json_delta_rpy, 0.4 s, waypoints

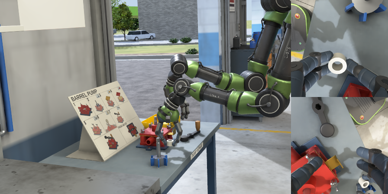R 530 -113 125, -18 15 -97, -74 63 24, 56, tips 0 -37 145, 12 36 147, -12 36 146. L 558 48 59, 0 0 -100, 100 -1 0, 17, tips 0 17 145, 12 -19 146, -12 -17 146. Camera 405 1560 546, 16 -97 -19, -99 -15 -6

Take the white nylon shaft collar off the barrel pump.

{"right": {"position": {"x": 0.4, "y": 1.1, "z": -6.4}, "rotation": {"roll": 0.5, "pitch": 0.3, "yaw": -0.6}, "thumb": {"thumb_x": 0.0, "thumb_y": -0.5, "thumb_z": -0.1}, "index": {"index_x": 0.0, "index_y": -0.2, "index_z": -0.5}, "middle": {"middle_x": 0.0, "middle_y": 0.4, "middle_z": -0.3}}, "left": {"position": {"x": -4.4, "y": 6.7, "z": -41.9}, "rotation": {"roll": 0.5, "pitch": -0.1, "yaw": 0.0}, "grip": 0.02, "thumb": {"thumb_x": 0.0, "thumb_y": -8.4, "thumb_z": -3.1}, "index": {"index_x": 0.0, "index_y": 8.0, "index_z": -2.8}, "middle": {"middle_x": 0.0, "middle_y": 7.1, "middle_z": -2.6}}}
